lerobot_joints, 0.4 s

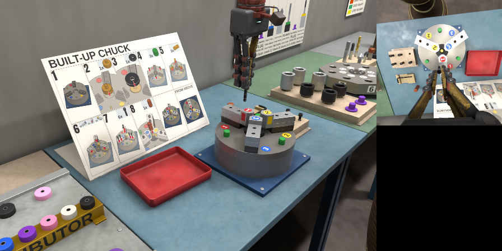R joints -25 10 27 97 0 46 16, 514 226 213, 0 -1 -100, -16 99 -1, 11. Torso joints 205. Camera -93 780 507, 75 -47 -47, -53 -85 1
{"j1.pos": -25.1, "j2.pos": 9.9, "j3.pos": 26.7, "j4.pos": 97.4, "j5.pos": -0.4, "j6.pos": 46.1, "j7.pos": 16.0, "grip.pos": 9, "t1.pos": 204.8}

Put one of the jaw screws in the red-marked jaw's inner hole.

{"j1.pos": -26.4, "j2.pos": 11.7, "j3.pos": 27.3, "j4.pos": 96.4, "j5.pos": 0.3, "j6.pos": 44.3, "j7.pos": 12.7, "grip.pos": 0, "t1.pos": 204.8}
